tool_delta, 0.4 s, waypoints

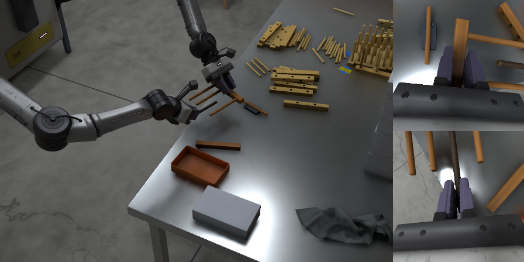R -50 1182 1300, 58 66 48, 64 0 -77, 8. L 73 1177 1418, 50 64 -58, -76 1 -64, 19. Base. Camera 1276, -2 70 72, 100 3 0

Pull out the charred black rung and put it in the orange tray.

R499500498500500500492 L500500500500500500481 B500500500
